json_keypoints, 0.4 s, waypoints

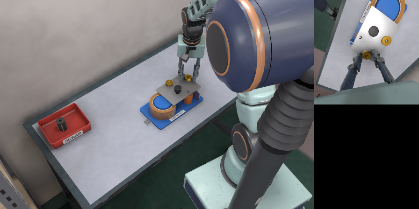R 498 -102 92, 0 -1 -100, 54 84 0, 37. Base. Camera -235 428 997, 56 -30 -77, -47 -88 0
{"arm": {"points": [497.1, -100.9, 212.2, 482.3, -125.7, 92.3, 512.8, -77.9, 92.1]}, "base": [0.0, 0.0, 0.000]}

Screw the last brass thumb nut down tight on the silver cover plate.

{"arm": {"points": [497.3, -102.1, 212.5, 508.6, -129.0, 92.6, 486.4, -76.7, 92.3]}, "base": [-0.5, -0.1, 0.000]}
